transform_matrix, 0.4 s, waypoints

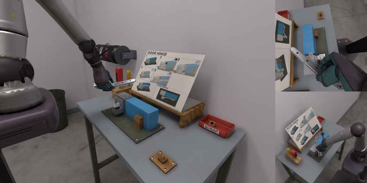R 450 122 183, 65 34 -68, -33 -68 -65, 21, tips 15 28 124, 20 65 126, 4 64 126, -13 64 121, -28 63 109. Base. Camera 116 -547 416, 57 74 -35, 79 -61 -1
matrix: 0.689 -0.331 0.645 0.450 -0.646 -0.684 0.339 0.122 0.329 -0.650 -0.685 0.183; gripper: 0.021; thumb: 0.015 0.028 0.124; index: 0.020 0.065 0.126; middle: 0.004 0.064 0.126; ring: -0.013 0.064 0.121; little: -0.028 0.063 0.109
base: 0.000 0.000 0.000

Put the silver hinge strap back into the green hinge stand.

matrix: 0.374 -0.268 0.888 0.457 -0.886 -0.386 0.257 0.066 0.274 -0.883 -0.382 0.172; gripper: 0.007; thumb: 0.016 0.057 0.113; index: 0.020 0.046 0.120; middle: 0.004 0.054 0.122; ring: -0.012 0.062 0.120; little: -0.028 0.062 0.109
